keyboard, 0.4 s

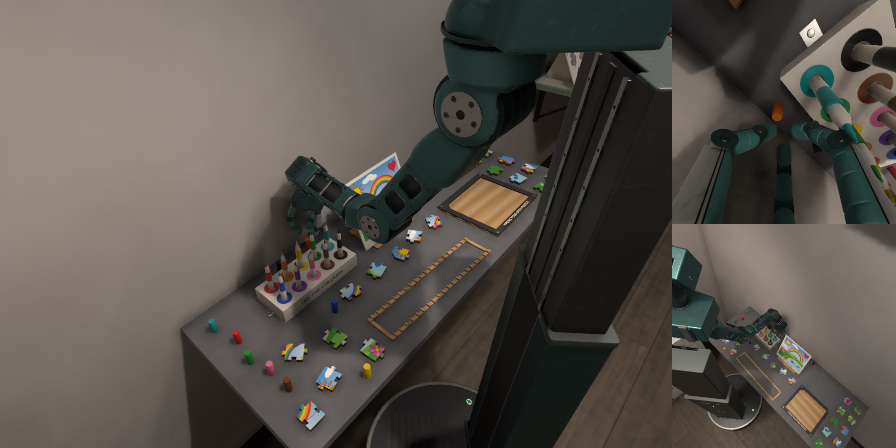R -137 786 926, -19 98 -1, -38 -8 -92, 21, tips 0 -19 152, 16 9 153, -16 9 152. Base. Camera 873, -4 64 77, 100 7 0

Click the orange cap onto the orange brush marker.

> a3 f16 w3 i4 q6 l6
